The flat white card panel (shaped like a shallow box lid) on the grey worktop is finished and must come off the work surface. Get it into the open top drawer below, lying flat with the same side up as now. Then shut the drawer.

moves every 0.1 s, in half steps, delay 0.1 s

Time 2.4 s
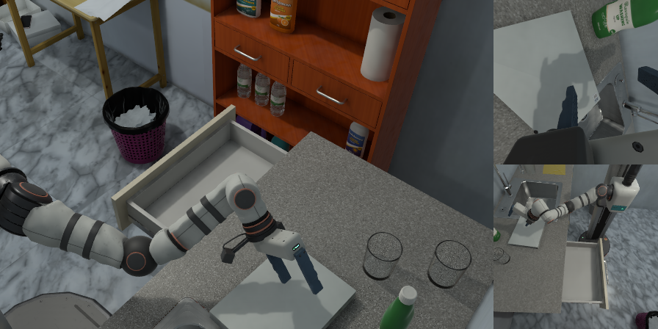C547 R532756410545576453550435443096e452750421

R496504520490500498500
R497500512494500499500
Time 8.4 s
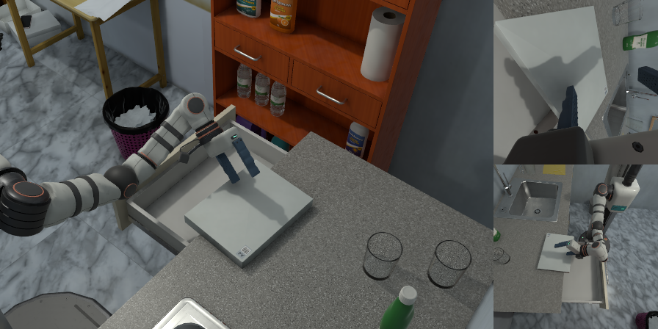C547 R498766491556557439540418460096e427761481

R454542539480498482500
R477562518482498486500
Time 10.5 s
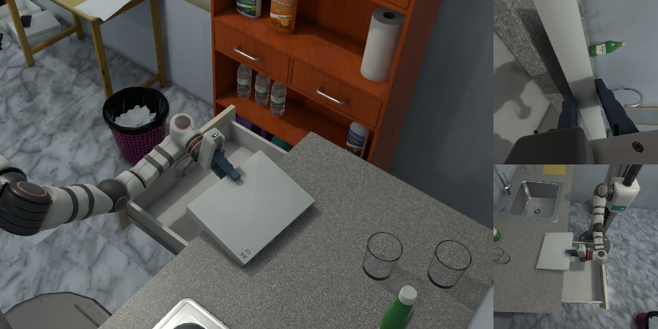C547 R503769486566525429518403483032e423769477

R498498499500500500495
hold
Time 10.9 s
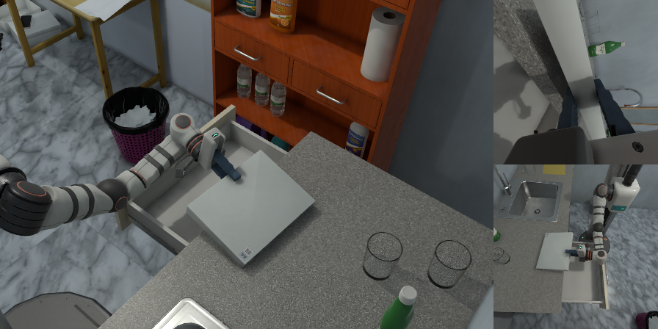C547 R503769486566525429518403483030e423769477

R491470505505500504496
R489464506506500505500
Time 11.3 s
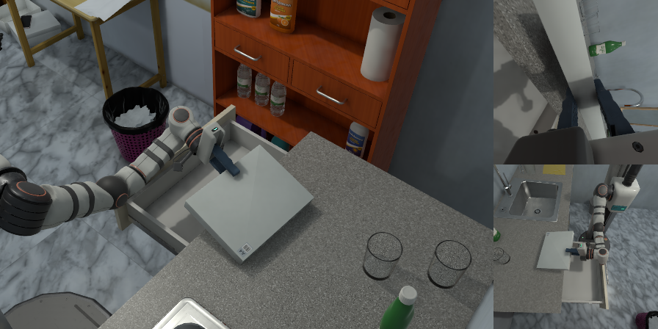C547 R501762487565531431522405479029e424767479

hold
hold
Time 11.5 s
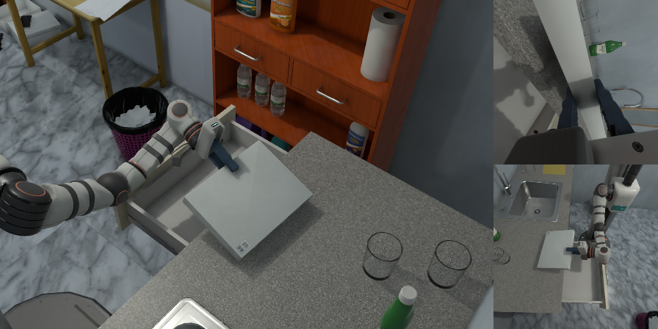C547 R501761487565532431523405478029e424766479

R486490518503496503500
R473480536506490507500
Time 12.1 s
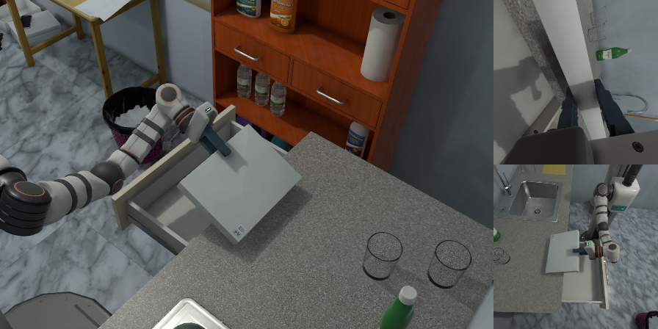C547 R492754503568546444538411473029e418758488

R455462585513480519500
R458464589513478521500
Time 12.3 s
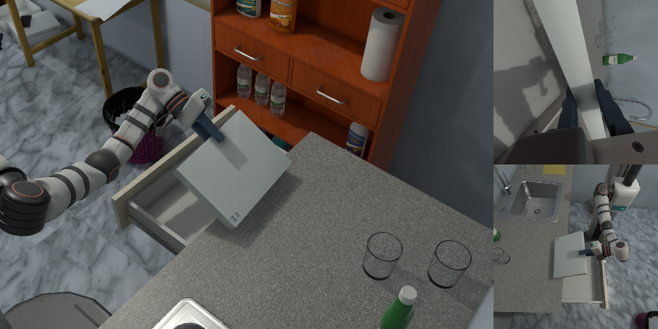C547 R487750513568554451547416472029e416751492

R459472591514478524500
R464486587514482522500
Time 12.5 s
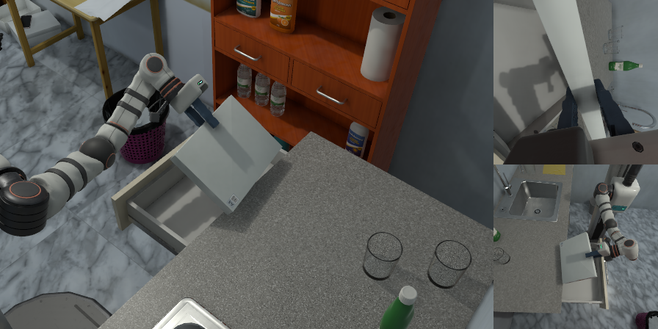C547 R484747520567560457554420473029e415742495

R473530551510496513500
R485576513503508503500
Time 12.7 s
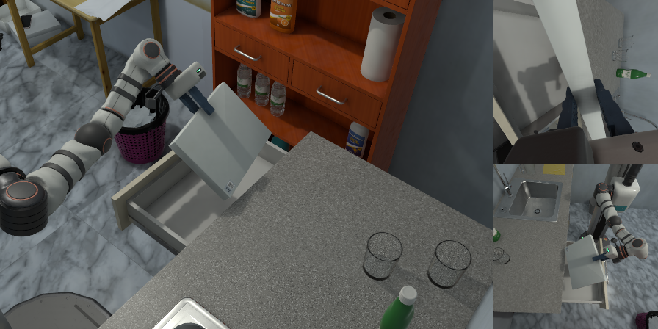C547 R480749529564568463561426471029e413736496

R496598489498516499500
R499598478497518497500
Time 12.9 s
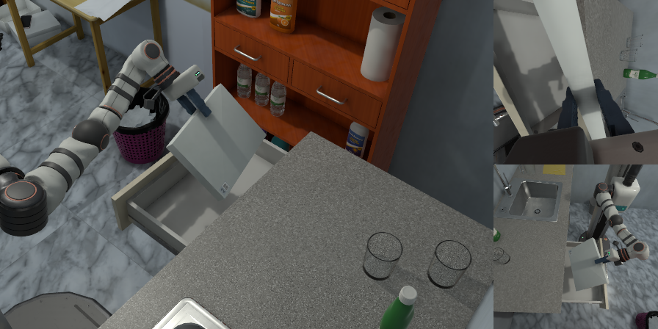C547 R479757529563568461560426469029e413741496

R503592469496516494500
R505586459495514491500
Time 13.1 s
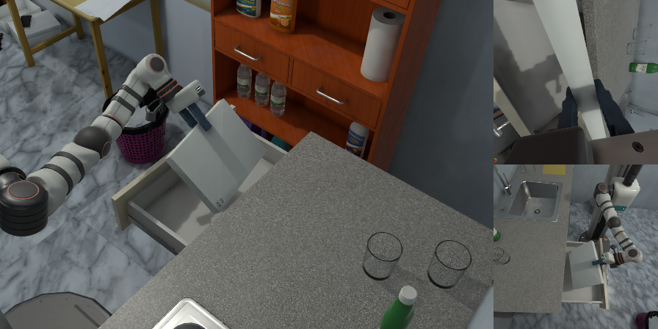C547 R480770526561565455556425466029e413747495

R508576453495512491500
R512562453493510490500
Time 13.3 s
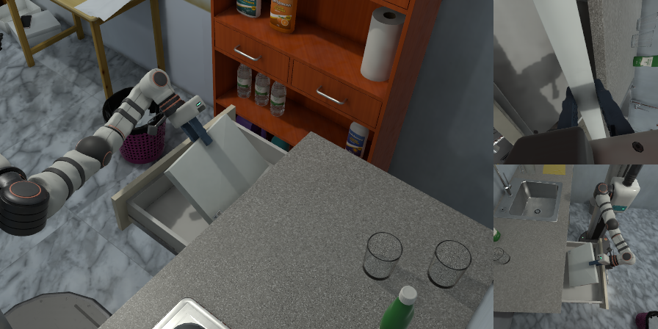C547 R481779521561563451552422464029e413755492

R512550459492508492500
R508540468496506494500
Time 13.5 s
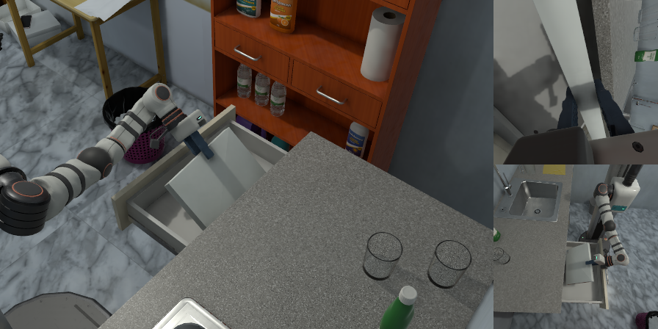C547 R483784517561560448549420465029e413759490

R502532481497504497500
R500526491498502499512
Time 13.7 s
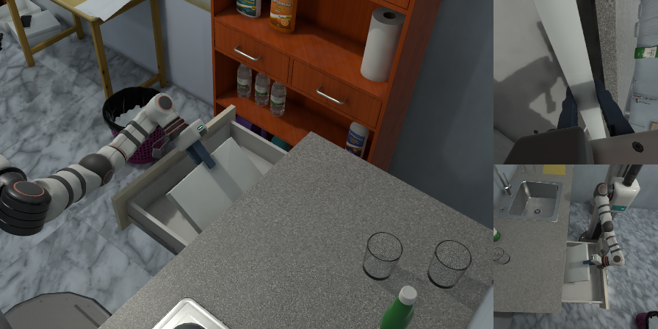C547 R484789514561558446546419465029e413762488

R498514499
hold
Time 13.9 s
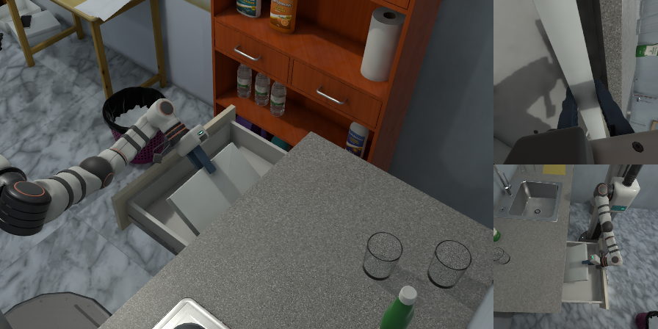C547 R484791513561558446546419465041e413762488

hold
R498502499502500501505
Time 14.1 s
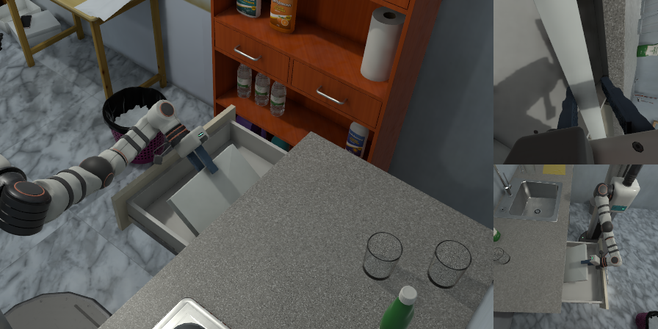C547 R484791513561558446546419465041e413761488

R502518495505500504500
R509538489509500510508
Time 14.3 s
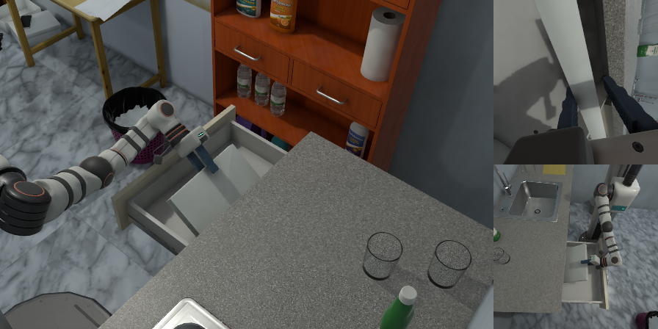C547 R484793513560560447548420463046e414762488

R515552487511500516500
R517558486512498516512
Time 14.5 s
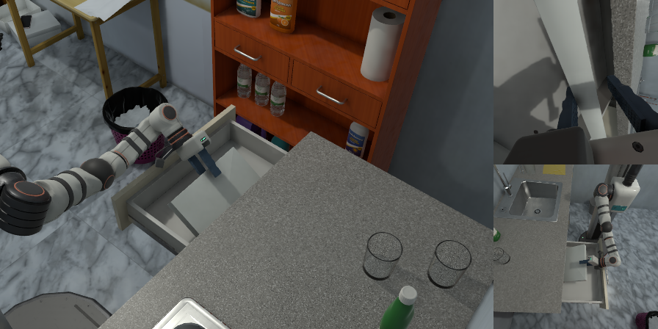C547 R486799512556565449552425460054e415763487

R517560486514500517500
R515558487514500517510
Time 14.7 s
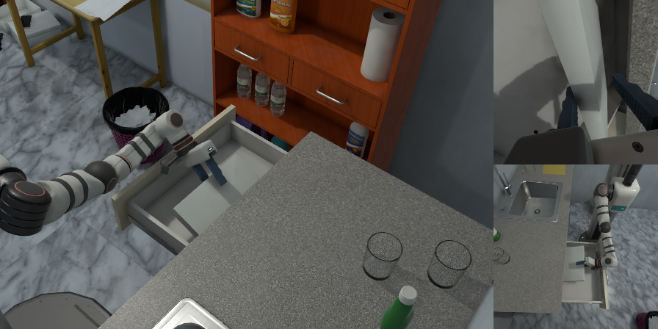C547 R488805510553570452556429458066e417764485

R512548488511500514500
R508534492509500510500
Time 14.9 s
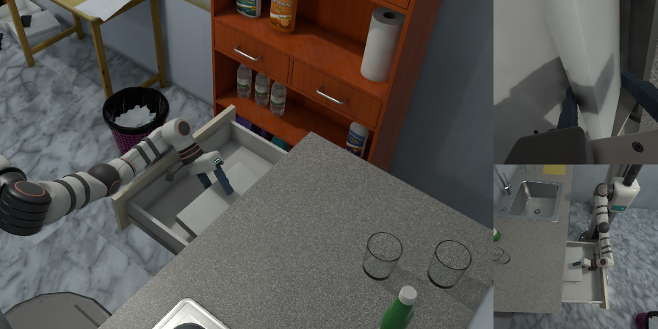C547 R490812508547577456561436454076e419764484

R502516496
hold
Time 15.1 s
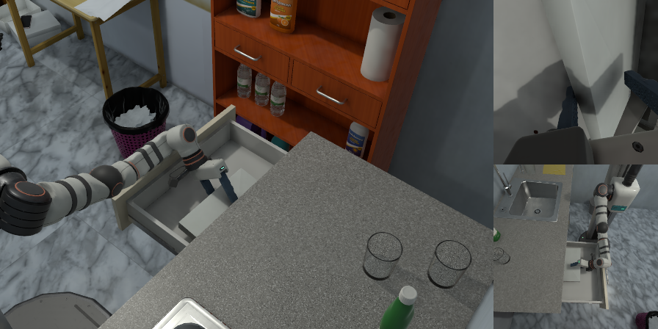C547 R491815508545579458563438452076e420764483

R498498499
hold
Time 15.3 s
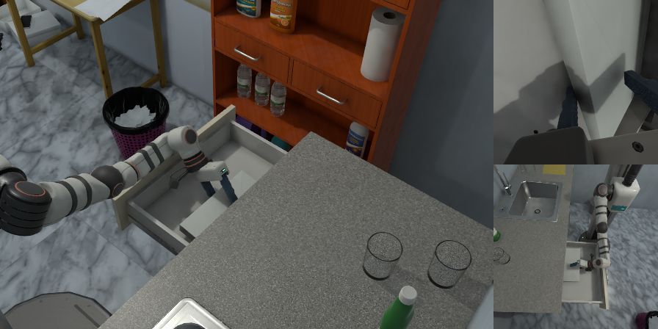C547 R490815508545579458563438452076e420764483

R497498501
R489498506
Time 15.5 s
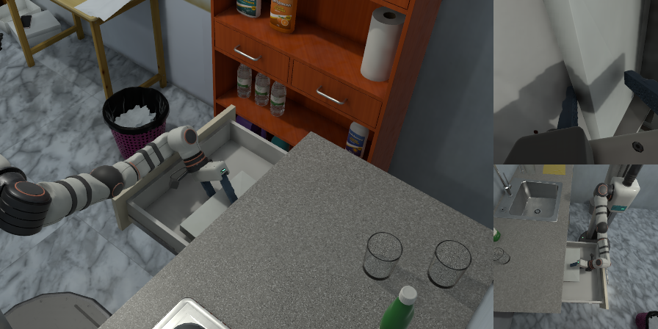C547 R491815508545578458563438452076e420764483

R481498513
R477496516
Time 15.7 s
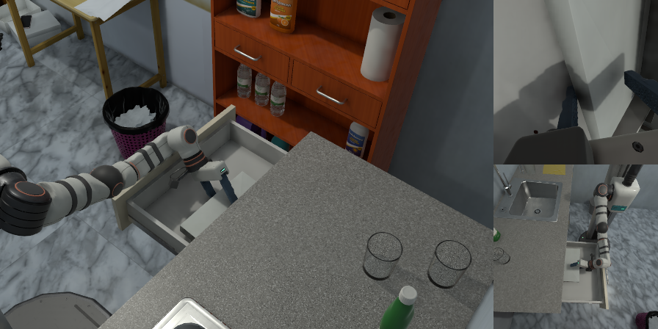C547 R489815509545578458563438452076e419764484

R478490514500500500493
R481472513499500497500
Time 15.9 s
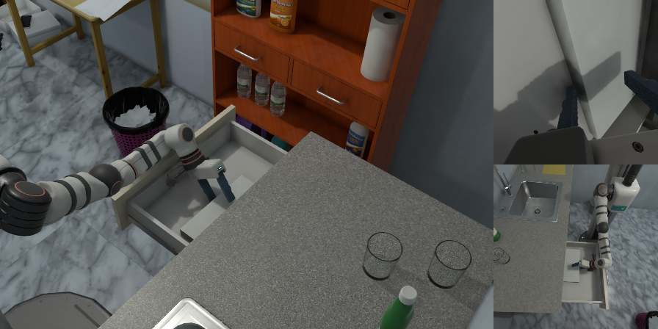C547 R487814511545578458563438452076e418764485

R483450514499500497484
R478426519498500495500
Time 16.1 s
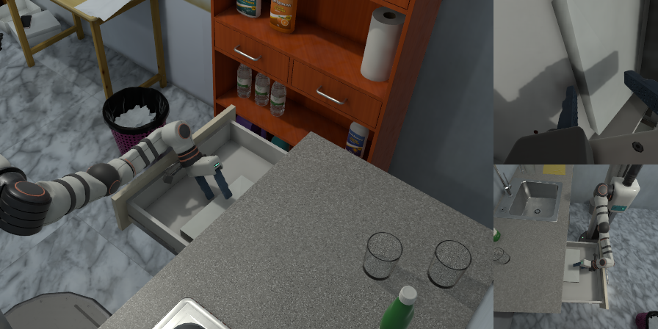C547 R485809513546578457562437453060e417764485

R477410523496502494487
R468406532501502498500
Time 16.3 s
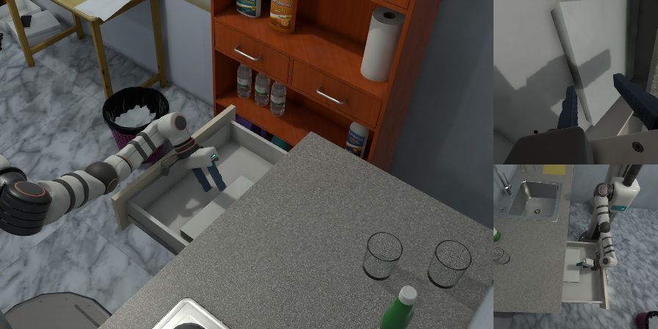C547 R482799516548576456560435453048e415762488

R460412541505502504485
R449430550513502515500
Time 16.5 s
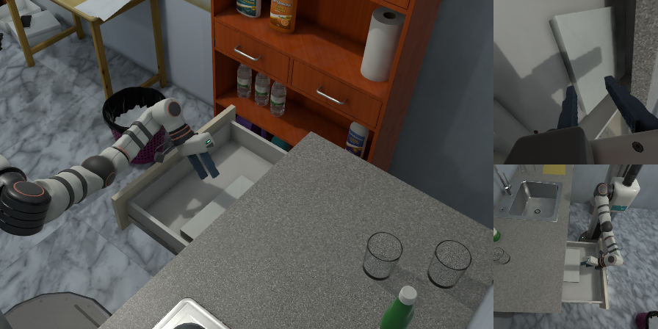C547 R479791519547577457560436452043e414757491

R443450558521502522489
R444472556524502526500
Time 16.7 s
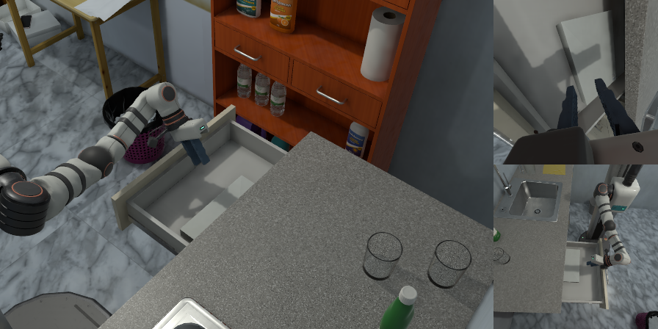C547 R472783527540584464565446446022e413751493

R448488553525502528491
R450498552526502529500
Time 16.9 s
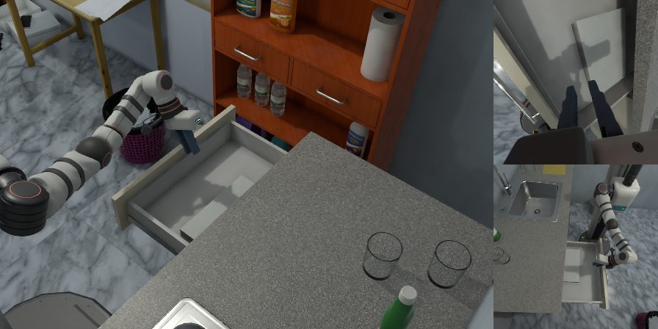C547 R468782531533589469568455443017e413746495

R451502550527502527494
R450506548527502527500
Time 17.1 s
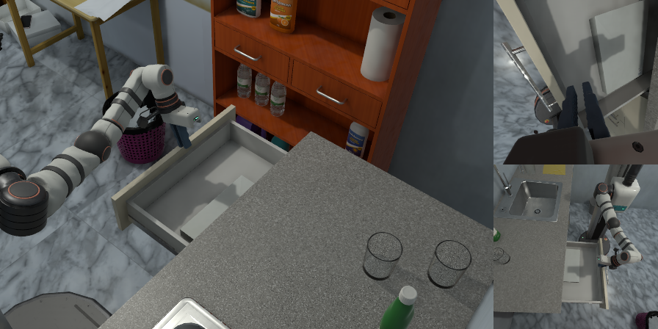C547 R461782538520596481573472437004e413744495

R453514547525502527495
R467536535520502520500
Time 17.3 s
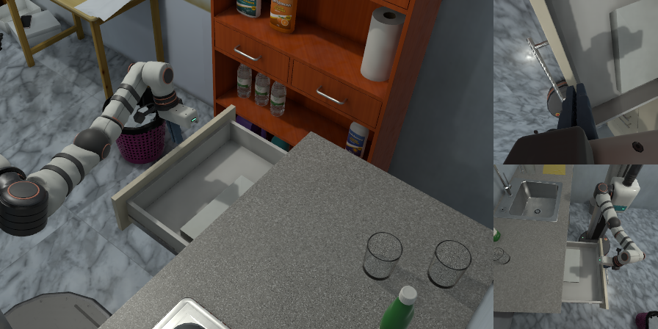C547 R456784544510599490575486435000e413743496

R479558521514500513500
R491560509508500506500
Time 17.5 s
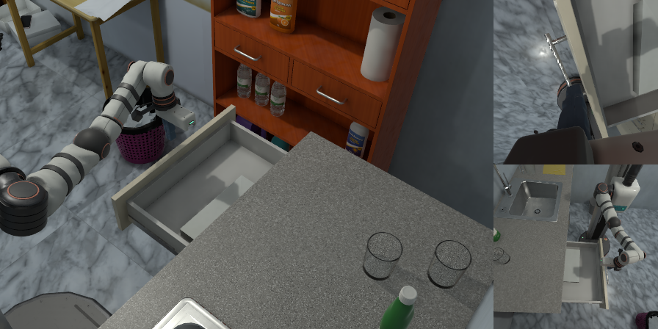C547 R454788546506600494575492434000e413746495

R497548501
R499526497
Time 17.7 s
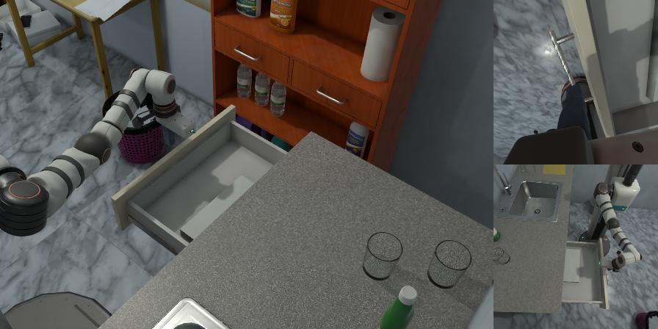C547 R454795547504600496575495434000e413749494

hold
hold
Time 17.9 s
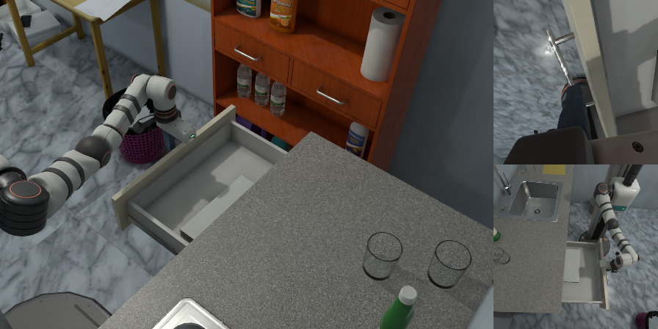C547 R454797546504600496575495434000e412749494

hold
R506500492497498497500
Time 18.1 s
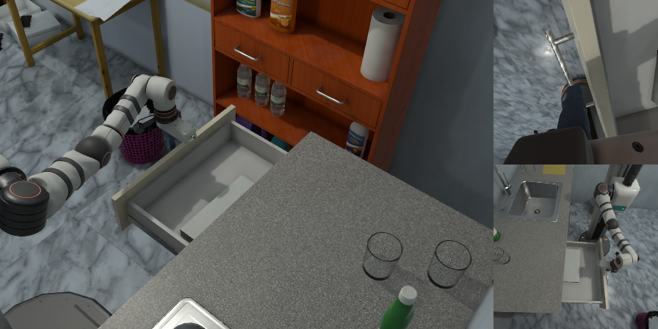C547 R454797546504600496575495434000e412749494

R515500487492496492500
R518500484491496490500
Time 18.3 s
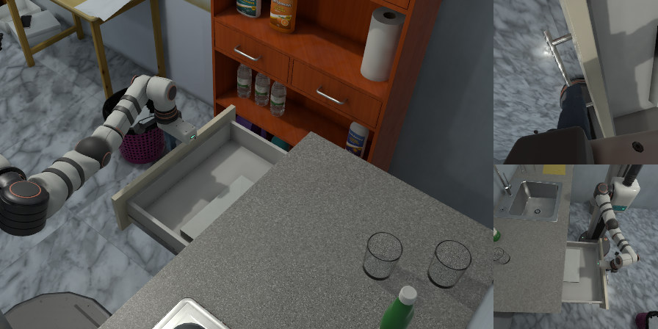C547 R456797545507600494576491435000e413749494

R519500482490496487500
R520500480490496487500
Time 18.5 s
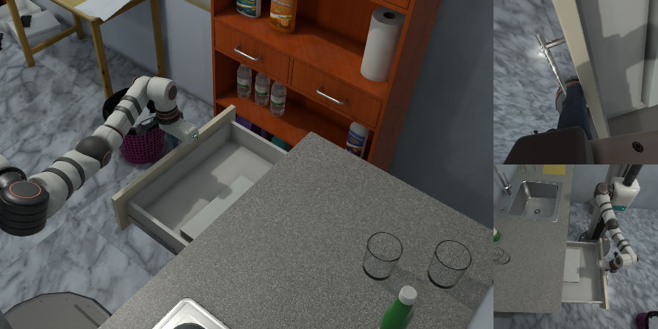C547 R458797543513599490576484438000e413749494

R524500476489496486500
R530500472488494484500
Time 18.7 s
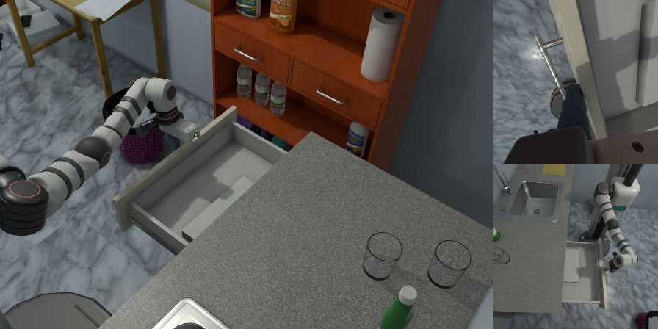C547 R461797541518597486577477440000e413750494

R534502467487492481500
R540502463484492477500
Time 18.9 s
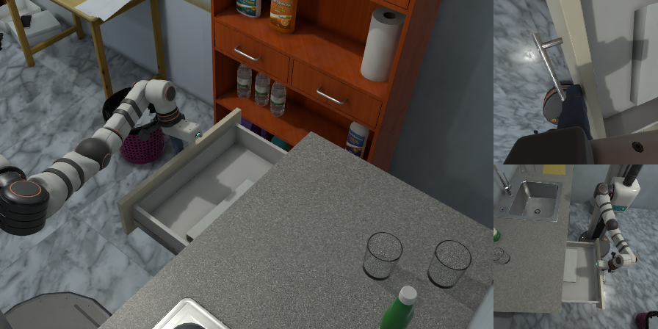C547 R464797538524596483577471443000e412752493

R545502459481492474500
R551502455480490471500
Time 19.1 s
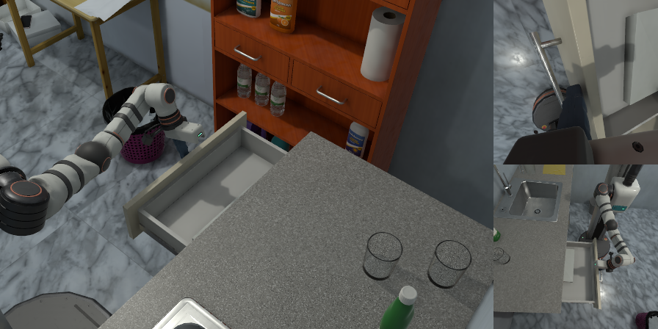C547 R470798533536590475574456449000e412754492

R553502454480490471500
R556502453481492470500
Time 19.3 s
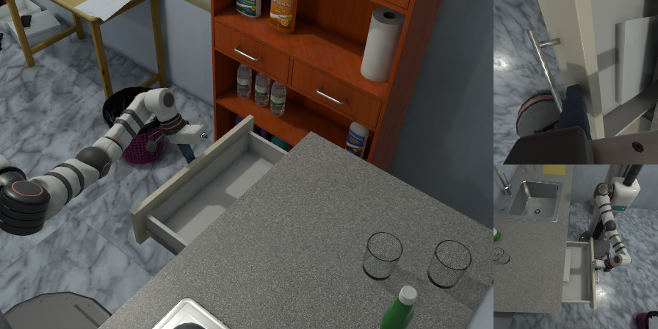C547 R475798529544585471572447455000e412758491

R557502451483492468500
R557504451483492470500
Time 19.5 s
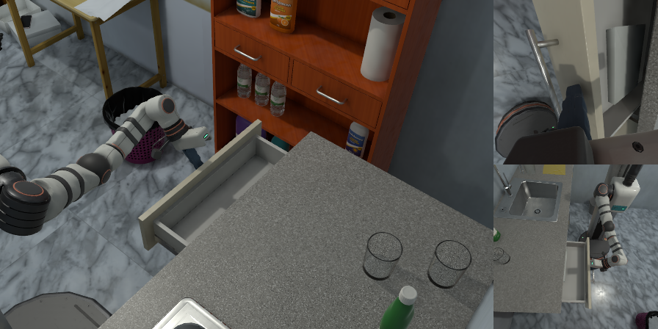C547 R483798522558575467564433462000e412763488

R560504450481492470500
R563502447482494468500
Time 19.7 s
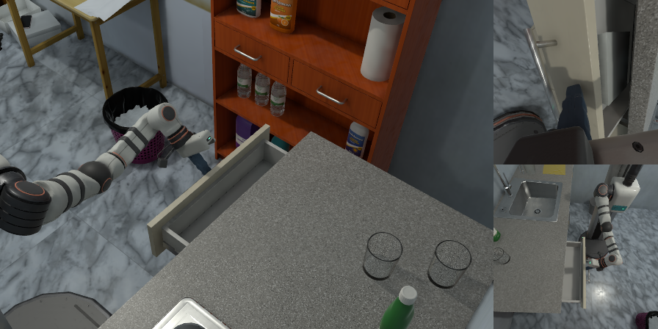C547 R489799517567564463557423470000e413767485

R564502445484494467500
R566502444484496467500
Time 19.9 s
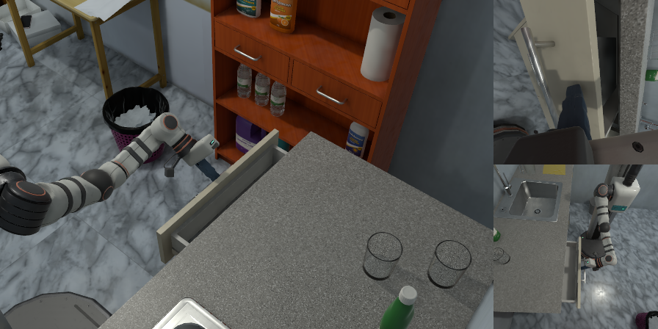C547 R497799511575553461547415476000e414771482

R567502442483498468500
R569502443485498469500
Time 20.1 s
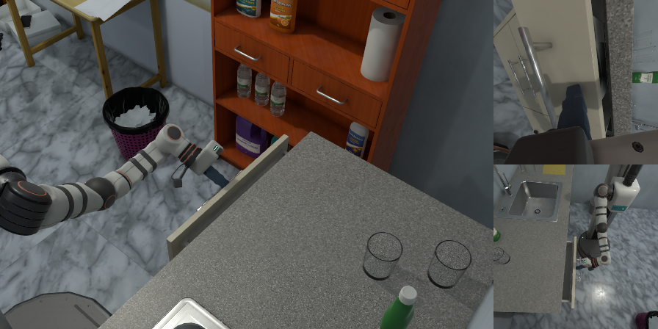C547 R502799507580544459539410480000e417773478

R566502446486500472500
R557502451490500478500
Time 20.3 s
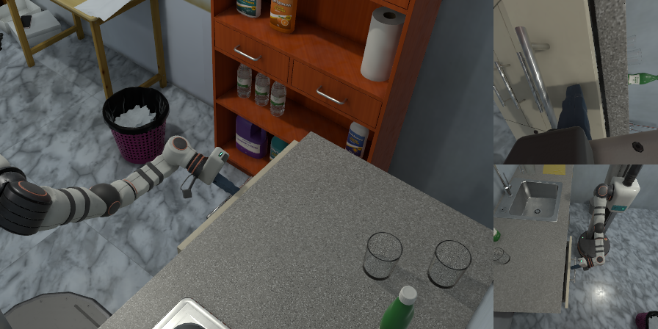C547 R512799499585530457527405487000e420774475

R547500458494500484500
R537500466495500491500
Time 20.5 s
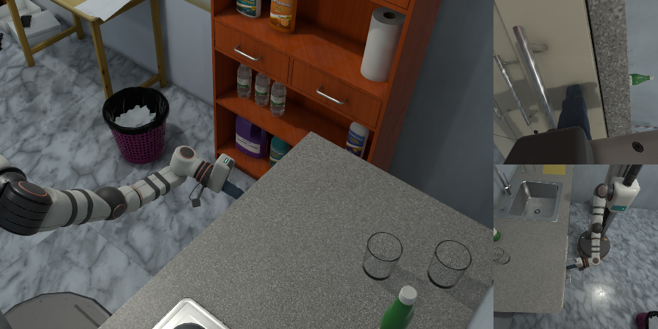C547 R516799496586525457523403489000e423773472

R529500474
R522498481
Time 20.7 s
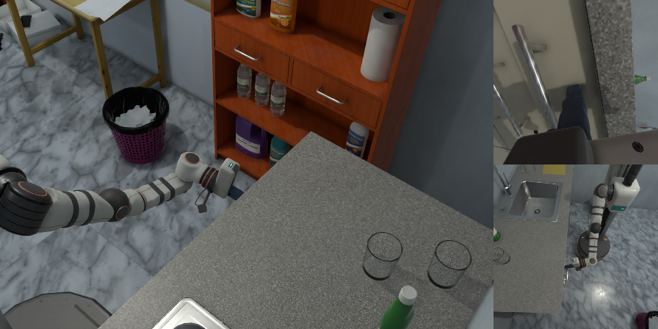C547 R520799492587524456521403490000e426773471

R515498485
R506498492
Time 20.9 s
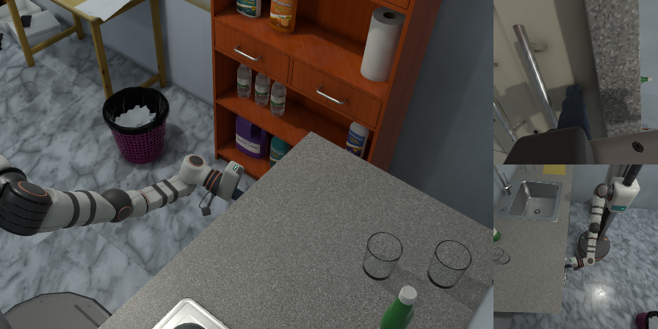C547 R522799491587524456521403490000e427772471

R499498497
hold
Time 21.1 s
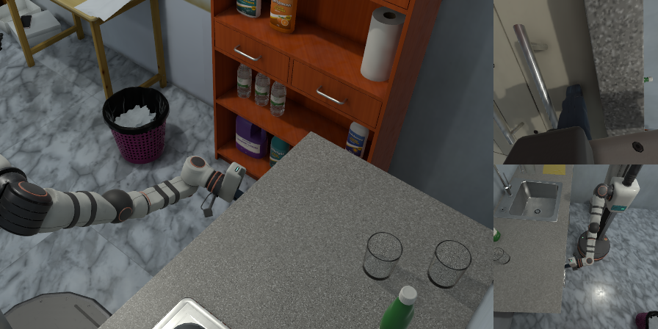C547 R522799491587524456521403490000e427772470

hold
R481496513502500501500
R464496526503500503500
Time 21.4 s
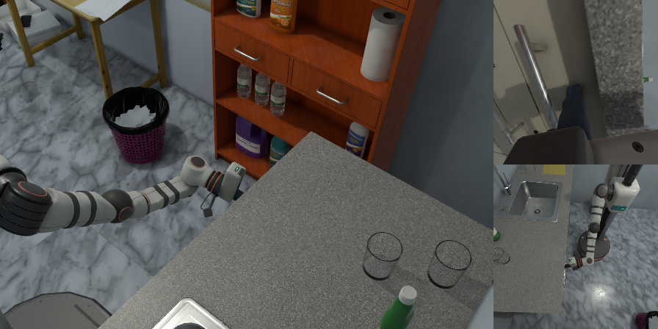C547 R521799491587524456522403489000e426773471

R450494539502500505500
R440492546503500508527
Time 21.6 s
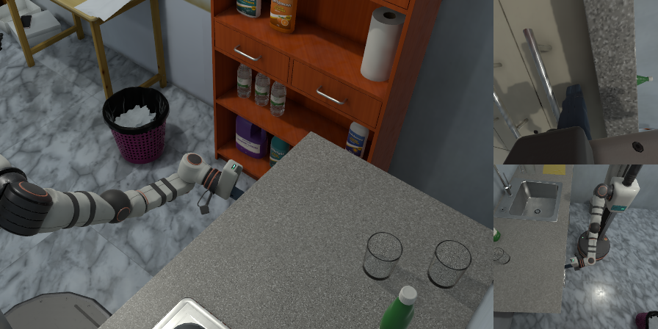C547 R517799495586526457523403488000e423774472

R437484548506500511500
R440474546507500514540
